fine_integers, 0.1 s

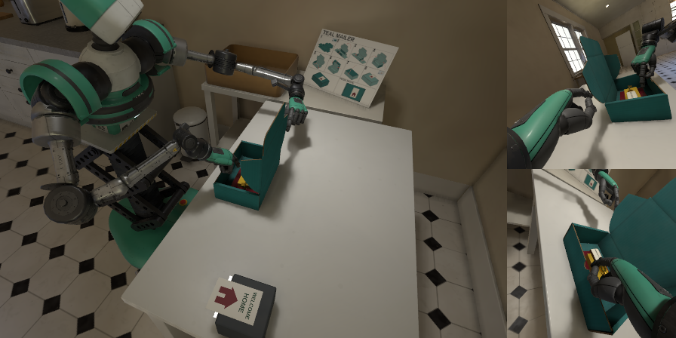R 464 -52 805, 2 1 -100, 71 70 2, 0, tips 32 79 93, 29 110 121, 5 40 64, -10 38 59, -22 37 55. L 620 223 850, -7 -58 -81, -41 76 -51, 0, tips 33 -78 95, 29 -110 121, 5 -40 64, -10 -37 59, -22 -38 55. Base. Camera 795 -658 1476, -24 68 -69, 94 34 1
46371,-5219,80537,12078,28879,251,0,3248,7943,9250,2891,11022,12136,518,4016,6362,-989,3751,5901,-2172,3699,5469,62036,22287,85025,5633,-27629,8712,0,3267,-7807,9457,2904,-10978,12121,519,-4017,6387,-1014,-3716,5851,-2228,-3766,5471,0,0,0

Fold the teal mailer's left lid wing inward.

46343,-5243,80092,12089,28899,75,0,3337,7547,9850,2811,11095,12142,522,3974,6394,-1034,3804,5857,-2149,3701,5457,62218,22371,84883,5646,-27625,8708,0,3274,-7753,9438,2915,-10983,12119,521,-3975,6423,-1022,-3720,5845,-2208,-3776,5475,9,0,0
